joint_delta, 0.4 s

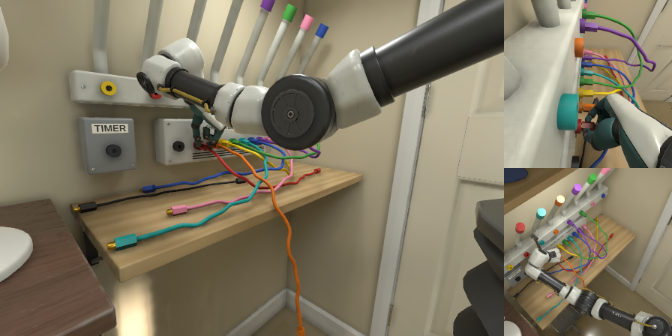R joints 64 9 51 -31 -100 126, 654 -436 908, 49 -15 -86, -60 -77 -21, 0, tips 11 41 123, 16 67 125, 7 43 71, -10 41 63, -22 39 57. Torso joints 255. Base. Camera 258 112 979, 39 -90 -20, -91 -41 3

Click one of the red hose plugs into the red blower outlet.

R441508637507437454500t503506498i500501500m500500494r500500496l501501496 B500500500
